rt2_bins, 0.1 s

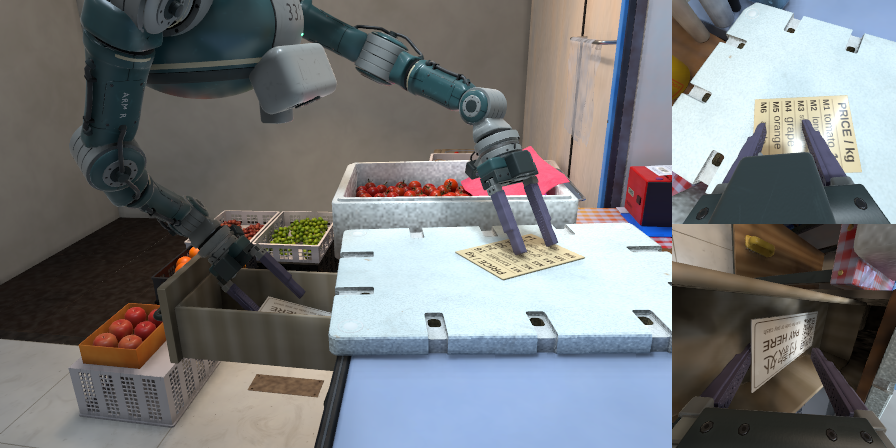R 72 19 780, 69 0 -72, 72 0 69, 80. L 488 14 919, 35 -43 -83, -78 -63 0, 52. Camera 375 -784 1237, -22 91 -34, 97 22 -5

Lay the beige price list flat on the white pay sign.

0 127 128 124 128 135 128 0 113 128 128 134 133 121 90
